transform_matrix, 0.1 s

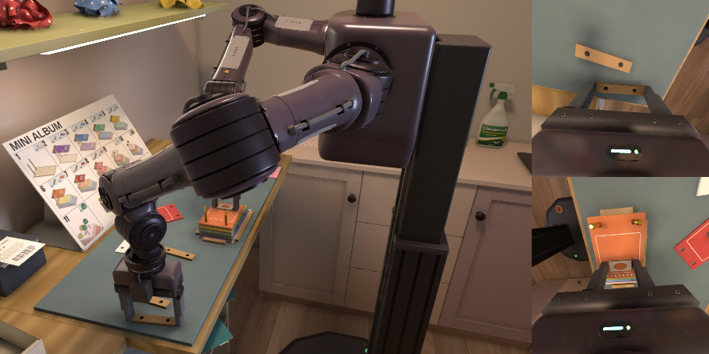R 368 8 71, 0 0 -100, 100 -1 0, 49. L 393 363 24, 0 -1 -100, -99 -12 0, 85. Base. Camera 68 868 615, 20 -87 -46, -97 -23 2
right matrix: 0.011 1.000 -0.001 0.368 1.000 -0.011 0.003 0.008 0.003 -0.001 -1.000 0.071; gripper: 0.049
left matrix: 0.116 -0.993 -0.001 0.393 -0.993 -0.116 -0.005 0.363 0.005 0.001 -1.000 0.024; gripper: 0.085
base: 0.000 0.000 0.000

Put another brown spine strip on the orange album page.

right matrix: 0.019 1.000 -0.002 0.368 1.000 -0.019 0.002 0.008 0.002 -0.002 -1.000 0.076; gripper: 0.054
left gripper: 0.074
